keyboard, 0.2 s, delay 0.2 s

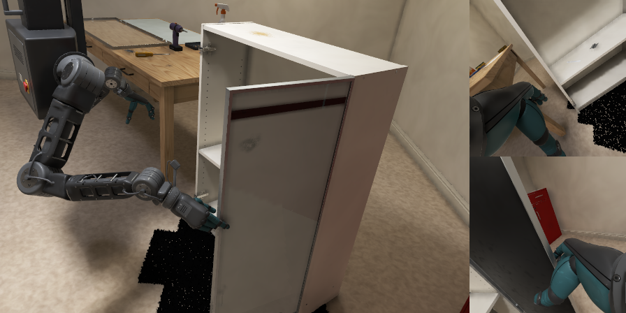R 7 669 851, 69 58 43, 53 0 -85, 42, tips 15 8 125, 15 87 126, 6 43 74, -10 40 66. L -368 678 1528, 0 100 0, -80 0 -60, 96, tips 15 12 123, 21 -106 124, 4 -106 125, -13 -107 122. Base. Camera 1321, 4 48 88, 100 -8 0

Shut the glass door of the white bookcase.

R> a13 w42 e3 x1
